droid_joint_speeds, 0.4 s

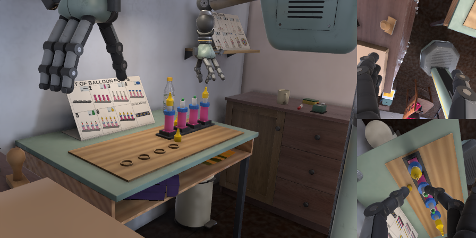R joints 103 64 -117 80 -78 12 -45, 506 -506 213, -6 4 -100, -86 50 7, 27, tips 0 -22 144, 23 102 130, 0 22 147, -23 101 130. L joints 156 74 -147 141 -83 16 -120, 333 352 324, 0 0 -100, 0 -100 0, 126, tips 0 76 145, 23 -74 147, 0 -74 147, -23 -74 147. Torso joints 718. Base. Camera -34 743 398, 45 -86 -26, -88 -47 5

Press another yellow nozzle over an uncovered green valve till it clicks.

[0.17, -0.22, -0.19, -0.01, 0.03, 0.11, -1.29, 0.79, 0.000, 0.000, 0.000, 0.000, 0.004, -0.004, 0.000, 0.000, 0.000, 0.000, 0.002, -0.002, 0.01, 0.00, 0.01, 0.00, -0.01, 0.02, 0.00, 0.00, 0.000, 0.000, 0.000, 0.000, 0.000, 0.000, 0.000, 0.000, 0.000, 0.000, 0.000, 0.000, -0.005, 0.000, 0.000, 0.000]
